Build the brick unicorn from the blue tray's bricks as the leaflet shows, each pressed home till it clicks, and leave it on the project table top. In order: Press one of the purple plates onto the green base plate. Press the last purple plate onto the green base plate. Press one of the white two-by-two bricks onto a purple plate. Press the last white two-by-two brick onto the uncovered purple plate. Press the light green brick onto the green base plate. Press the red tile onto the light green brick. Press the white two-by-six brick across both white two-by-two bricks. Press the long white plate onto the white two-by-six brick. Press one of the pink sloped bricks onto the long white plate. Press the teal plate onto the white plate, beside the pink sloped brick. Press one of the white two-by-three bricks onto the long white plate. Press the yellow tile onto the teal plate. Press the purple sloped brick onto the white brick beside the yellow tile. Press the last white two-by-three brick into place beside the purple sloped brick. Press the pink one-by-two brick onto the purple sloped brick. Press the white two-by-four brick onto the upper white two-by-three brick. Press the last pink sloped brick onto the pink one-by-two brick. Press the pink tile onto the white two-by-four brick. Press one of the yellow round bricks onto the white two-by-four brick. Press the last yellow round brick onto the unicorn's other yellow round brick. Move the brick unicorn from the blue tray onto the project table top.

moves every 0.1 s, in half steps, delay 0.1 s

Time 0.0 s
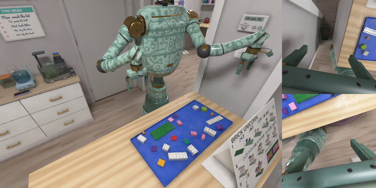C537 R492613417501600500413501452110e435588451 L671605449500600500412500452110e605573466

hold
B500497496
B499489485
B499479471
B498470457
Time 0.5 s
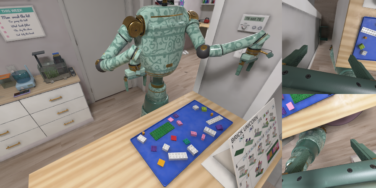C537 R489613418500600500412500453110e432588452 L669606446500600500411500454110e602573464

R493502498 B497463447
B496458441
B496457439
B496458440
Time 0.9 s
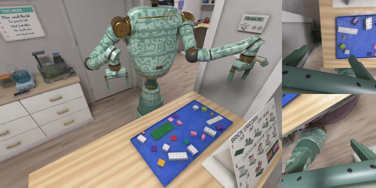C537 R456613420501600500405501469110e410588462 L638605417500600500405500470110e580573448

B496461444
B497467453
B498476466
L505500503 B499486480
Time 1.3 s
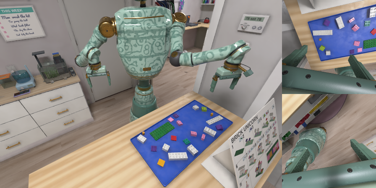C537 R428613428501600500401501485110e388588478 L607605396501600500401501485110e553573436

B500494491
B504494488
B510487474
B516478458
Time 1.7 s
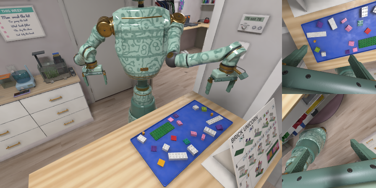C537 R422612431500600500401500489110e382588483 L600605390500600499401500490110e545573432

B520471446
B523466436
B525464431
B525464430
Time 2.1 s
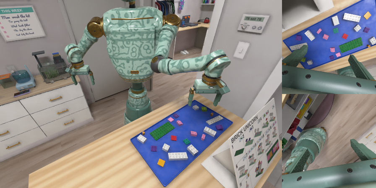C537 R398613434501600500400501506110e370588492 L566605364500600500400500507110e523573416

B524465432
B522467439
B519473450
B514480462
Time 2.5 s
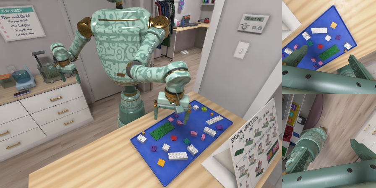C537 R375613442501600500403501524110e356588506 L528605344500600500403500525110e491573402

B508488476
hold
hold
hold
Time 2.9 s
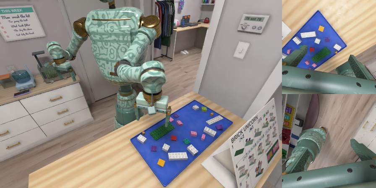C537 R364613450501600499405502532110e351588512 L509603340501600499405501532110e479573397

hold
hold
hold
hold
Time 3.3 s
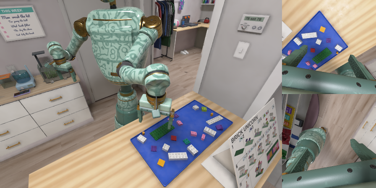C537 R366613449501600499405501531110e350587510 L511604339500600499405500532110e481573396

hold
hold
R505500494
R503500495 L501504498
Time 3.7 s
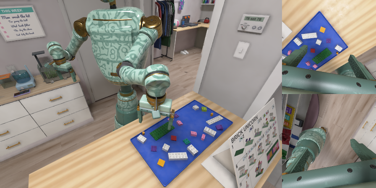C537 R366613449500600499405501531110e350587510 L511605338500600500405500532110e481573396

L507506496499500498500
L517510495498502494500
L530514497497504490500
L544516499496504487500
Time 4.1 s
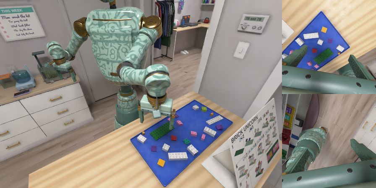C537 R366612449501600499405501531110e350587510 L512605338502600499406502533110e482574397

L555518502496506480500
L567520501494510475500
L576518502493512469500
L584512502489514464500
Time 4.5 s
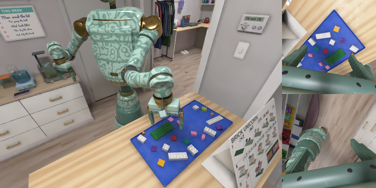C537 R366612449501600499405501531110e350587510 L526608340519598494410520538110e486581399

L586506501488520460500
L586500501489524455500
L580492497488528452500
L570482491486536448500
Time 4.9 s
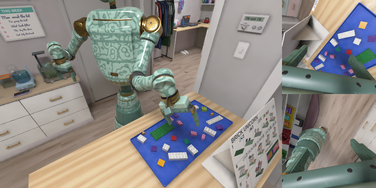C537 R366612449501600499405501531110e350587510 L542609341543589483424546546110e495593407

L557472487487544443500
L535464483487550441500
L509458481486560439500
L482456482489568434500
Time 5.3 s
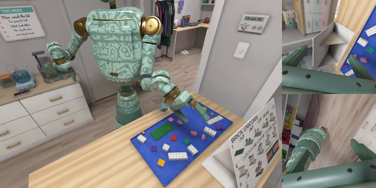C537 R366612449501600499405501531110e350587510 L554601339566558452475577559110e507605421

L472458492496570426500e571532612
L492460507509560412500e566520608
L531458520519542390500e557510600
L565452528530526370500e547502592
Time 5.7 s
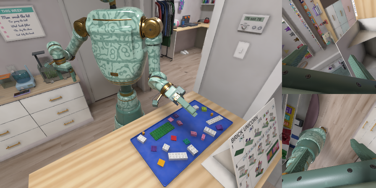C537 R366612449501600499405501531110e350587510 L551591340559521422549567555110e524612442

L573448534538514355500e539494588
L558452535542506349500e534488586
L537460533546502346500e533484582
L519474530549502343500e531480583
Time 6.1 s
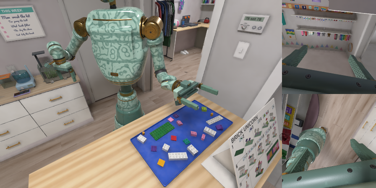C537 R366612449501600499405501531110e350587510 L563580348550482416579471554110e536611459

L504494528548504346500e531476581
L494514527547506350500e530470579
L487536527546510355500
L488552531545514357500
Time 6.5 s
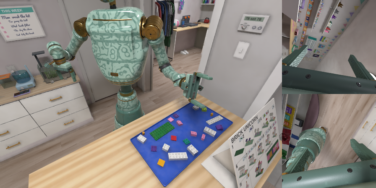C537 R366612449501600499405501531110e350587510 L563579355518474405499403526110e545606473

L494568535545518363500
L503578543541524373500e528456565
L513584550540528382500e518458559
L522586558539530388500e517456557
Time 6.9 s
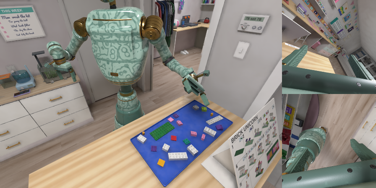C537 R366612449501600499405501531110e350587510 L562593364489504401417445507110e553597485

L531582562540532396500e518454553
L538576564539534409500e514456548
L542566565537534420500e511458543
L546556561534532431500e508462539
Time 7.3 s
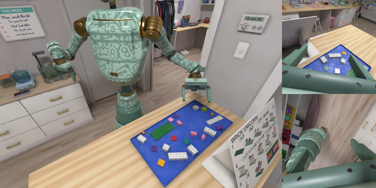C537 R366612449501600499405501531110e350587510 L569609379483543411404513524110e559589493

L545546560532528440500e505466536
L543536554529524452500e500470534
L536526543524522461500e497474530
L531520534519518471500e495478526
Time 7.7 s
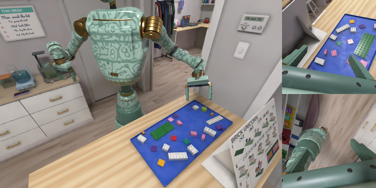C537 R366612449501600499405501531110e350587510 L578617392490568427424542549110e562582497

L524516524515512479500e493482525
L514510512509506489500e490488522
L505506503
L502504499502500499500
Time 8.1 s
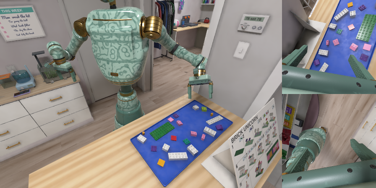C537 R366612449501600499405501531110e350587510 L582620397494575434434547559110e564579499

L501504498500500500500
hold
hold
R504508493e515512523 L503512495e500482521
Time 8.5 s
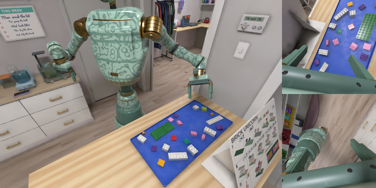C537 R366612449501600499405501531110e350587510 L582620397494575434435547559110e564579499

R504522493e515526523 L503526495e516470525
R505538494e515540523 L501540498e520474523
R504550493e518550524 L501552498e516484520
R503556491502500499500e521556523 L501556496e513490515
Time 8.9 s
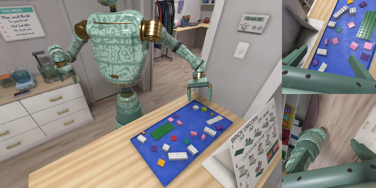C537 R366619449501600500405501531110e351592510 L582626397494575434434547559110e569576500

R502552491e518550520 L501552498e504500513
R502548493502500499500e514546519 L501546498e492514515
R502546493504500499500e512546517 L501544498e486526515
R504544493e511544516 L501544498e482528516
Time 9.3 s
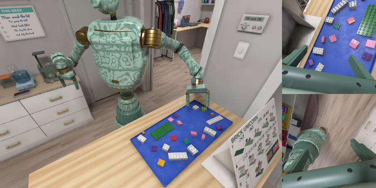C537 R365630448501600501405501532110e351602510 L582636397494575434434547559110e573578499

R504540493502500499500e507540517 L501538498e482526516
R505528494e502530514 L503526497e482518518
Re507516517
hold
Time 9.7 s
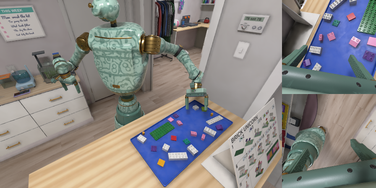C537 R366637448501600502405501532110e350610509 L582642397494575434434547559110e572584499

L502504499
hold
hold
L487512504508502498460e480506516
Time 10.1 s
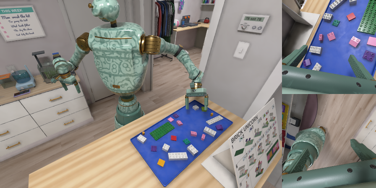C537 R366637448501600502405501532110e350610509 L582642397494575434434547559110e572584499

L472520511518504497460e477516515
L461526516530506495460e489516503
L454530522542508494461e501514489
R504500493 L453530523548508492500e513514475
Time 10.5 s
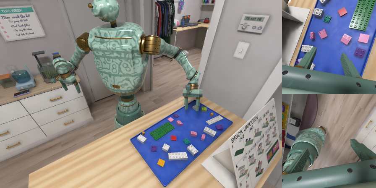C537 R365637448501600502405501532110e350610509 L575646400494585448438538569049e571588498

L457528523548508492500e523512464
L457526523548510492500e528512454
L457528523546510492500e526514448
L463540522542508494500e514526450
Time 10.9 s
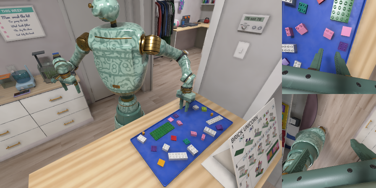C537 R366637448501600502405501532110e350610509 L565651406497598480445515582031e577592487

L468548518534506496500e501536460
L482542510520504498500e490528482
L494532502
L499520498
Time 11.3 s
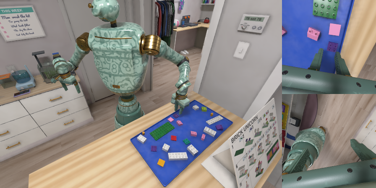C537 R366637448501600502405501532110e350610509 L559659409500600500448500586031e578599477

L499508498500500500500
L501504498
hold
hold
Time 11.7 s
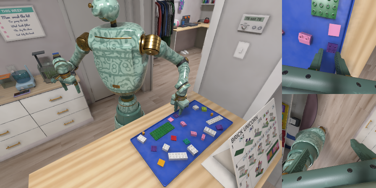C537 R366637448501600502405501532110e350610509 L558660410500600500448500586031e577600477

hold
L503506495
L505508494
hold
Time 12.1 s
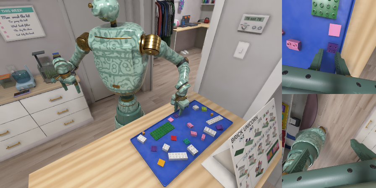C537 R366637448501600502405501532110e350610509 L559660409500600500448500586031e577600477

hold
hold
L499512502
L493524506
L493532506500498500500
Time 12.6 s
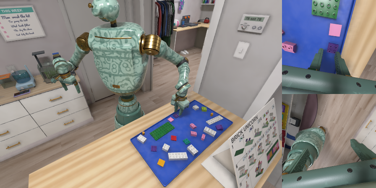C537 R366637448501600502405501532110e350610509 L559661409500600500448500586031e577600477

L497534505
L501530502
L502520499
L501510498
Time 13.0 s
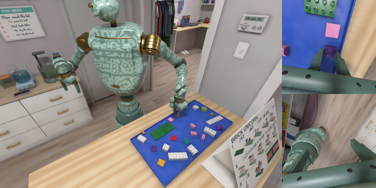C537 R366637448501600502405501532110e350610509 L557667411500600500448500585031e574603479

L501506498
hold
hold
L501504498500500500469
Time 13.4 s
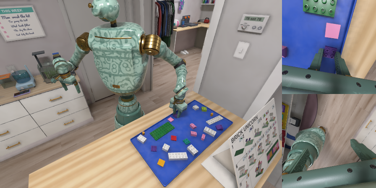C537 R366637448501600502405501532110e350610509 L557668411500600500448500585031e574603479

hold
hold
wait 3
L498488494
L491474484e508492498
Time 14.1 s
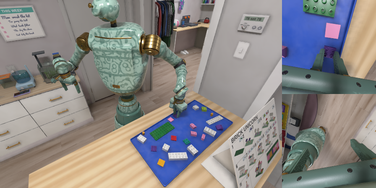C537 R366637448501600502405501532110e350610509 L557668411500600500448500585024e574603479

L470474457500498500500e516502462
L450480430500496500500e523512422
L439488416500494500500e518518401
L439496416501492502500e507520400
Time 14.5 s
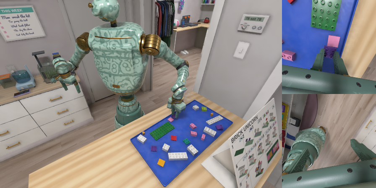C537 R366637448501600502405501532110e350610509 L551662403500600500446501584024e578604468

L452504431e497518420
L465512448
L481516472498498501500
L495516489
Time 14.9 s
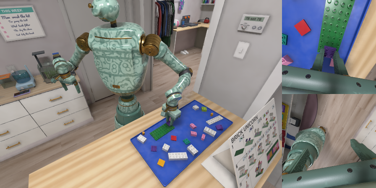C537 R366637448501600502405501532110e350610509 L540662388500600500443500582024e577609449

L501512498
hold
L501506498
hold
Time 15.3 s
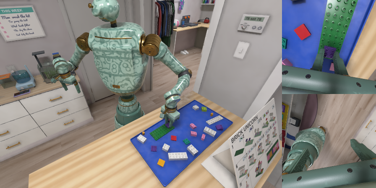C537 R366637448501600502405501532110e350610509 L539664387500600499443501582024e576610448

hold
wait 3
L501506498
L501508498
L501512498
